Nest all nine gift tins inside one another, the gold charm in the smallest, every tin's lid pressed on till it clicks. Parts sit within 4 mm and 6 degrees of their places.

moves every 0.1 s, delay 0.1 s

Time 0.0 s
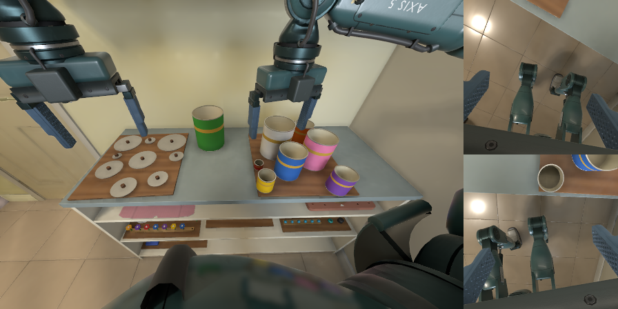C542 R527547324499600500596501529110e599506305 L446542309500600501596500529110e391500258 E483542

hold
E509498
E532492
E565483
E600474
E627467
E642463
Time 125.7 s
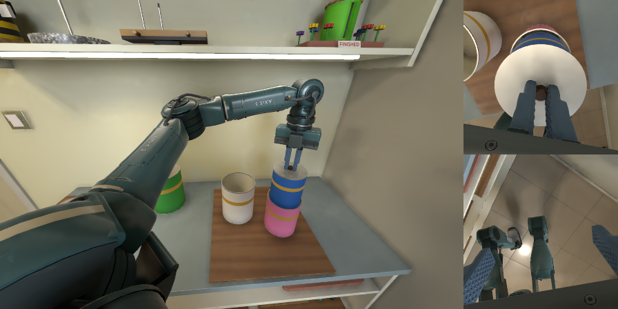C527 R595554256500600501576501435110e619512185 L547563351501600500590499456013e473522342 E541527

L500532499
L500533500
L500533500
L499533500e499512503
L499533499e498510502
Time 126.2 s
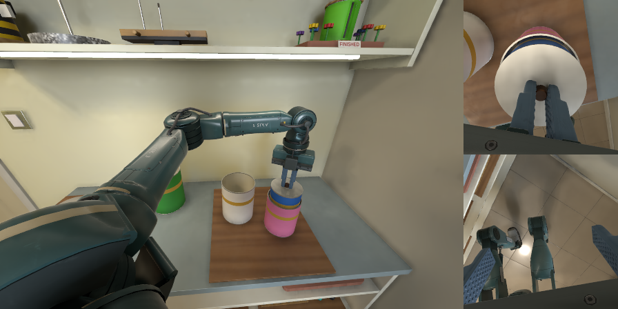C527 R595554256500600501576501435110e619512185 L548581351501600500590499456013e472530344 E541527

L500527500
L500520500
L500511500
L500506499500500500510
L500502499500500500505
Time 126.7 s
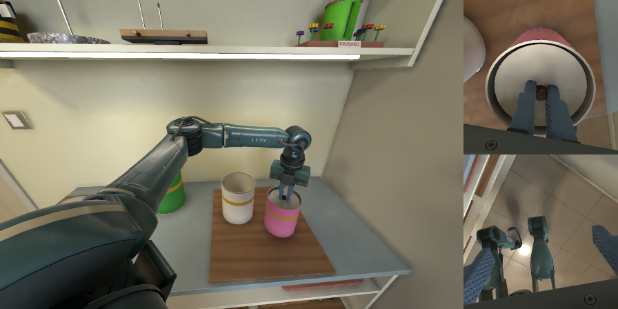C527 R595554256500600501576501435110e619512185 L548593351501600500590499456013e472535345 E541527

hold
hold
hold
hold
L500492500500500500507
L499484500
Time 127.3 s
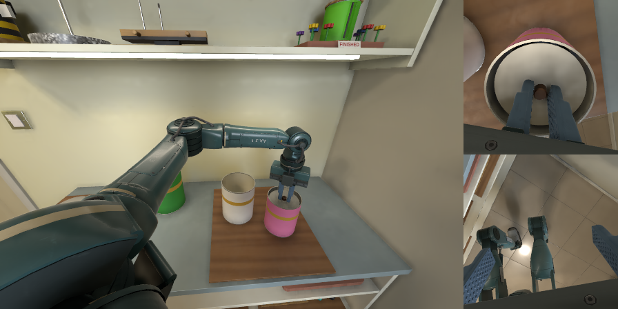C527 R595554256500600501576501435110e619512185 L547593351501600500590499456018e472535345 E541527

L493479500
L484480500
L469483499500497500500
L456486498501494500500
L447490498502492499500
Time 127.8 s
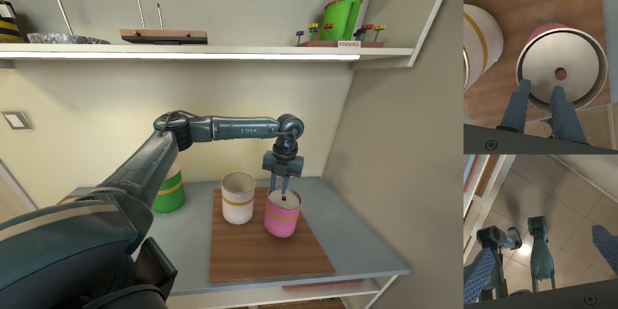C527 R595554256500600501576501435110e619512185 L538584350501600501591499459025e465531345 E541527

L444494498502491499500
L443497499502490500500
L443499500502489500500
L443501501502489500500
L443502501502489500500
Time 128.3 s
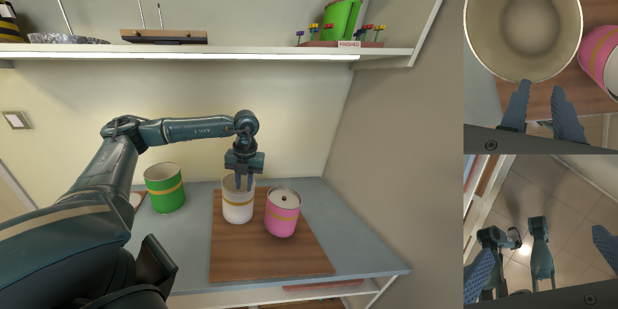C527 R595554256500600501576501435110e619512185 L509581350502600505597499475025e436534341 E541527

L444503502502489500500
L444504503502490500500
L444506504502490500500
L444507505502490501500
L444508506502489501500
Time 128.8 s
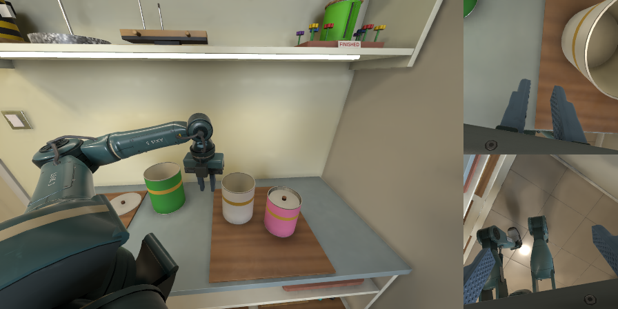C527 R595554256500600501576501435110e619512185 L480583352502600510600499494025e410542326 E541527

L444509507502489501500e468519460
L444511507502489500500e472520459
L445511507502490500500e477519460
L445512506502490501500e481517461
L444512505502490501500e484514461
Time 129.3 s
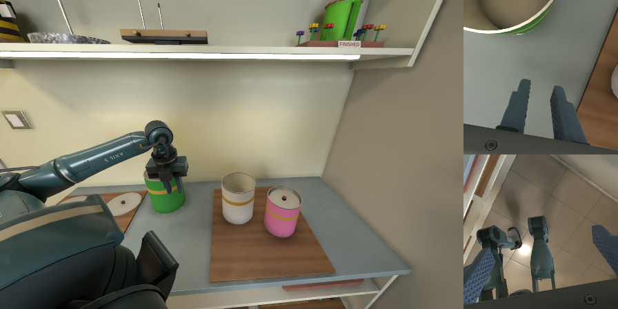C527 R595554256500600501576501435110e619512185 L450588355499599513599499513025e394552305 E541527

L444512504502489501500e486513461
L444512503503489501500e490511464
L445512501503490502500e492511465
L444511499502490502500e494508468
L445510497502489501500e496506470
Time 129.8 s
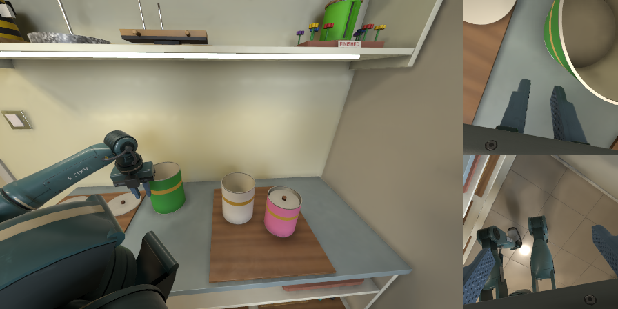C527 R595553256500600501576501435110e619512185 L421595357495598517595499532025e387559285 E541527

L444509494502489501500e497506470
L444509492502489501500e498505471
L444509491502490501500e499504474
L445509490502490502500e500504477
L446509488502490502500e501504480
